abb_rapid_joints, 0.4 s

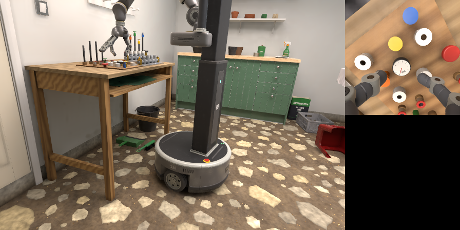R joints -24 31 10 113 -17 41 -37, 484 279 934, 2 4 -100, 42 91 4, 55, tips 0 -40 176, 30 124 157, 0 38 178, -30 124 157. Torso joints 802. Base. Camera -606 1357 999, 49 -81 -32, -85 -52 5
MoveAbsJ [-24.4,30.8,10.0,112.7,-17.4,40.7,-37.0], vmax, fine, tool0;
g_MoveTo 54.5;
Set_thumb [0.0,-40.3,175.7];
Set_index [30.3,124.4,157.2];
Set_middle [0.0,37.6,177.8];
Set_ring [-30.3,124.4,157.2];
Set_torso [802.1];
Set_base [0.0,0.0,0.0];

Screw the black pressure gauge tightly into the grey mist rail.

MoveAbsJ [-24.3,31.3,10.0,112.8,-17.2,39.9,-36.9], vmax, fine, tool0;
g_MoveTo 54.8;
Set_thumb [0.0,-40.0,175.4];
Set_index [30.3,124.8,156.7];
Set_middle [0.0,37.9,177.8];
Set_ring [-30.3,124.8,156.7];
Set_base [0.2,0.0,0.0];
